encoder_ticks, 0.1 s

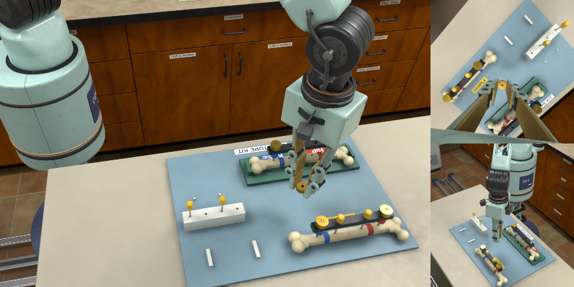R joints 43 42 96 -1 42 -80, 619 -561 103, -1 -1 -100, -61 79 0, 24. Torso joints 221. Base. Camera 330 -1070 775, 13 69 -71, 98 -18 1
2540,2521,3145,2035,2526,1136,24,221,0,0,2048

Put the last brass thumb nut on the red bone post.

2514,2516,3140,2054,2536,932,16,221,0,0,2048
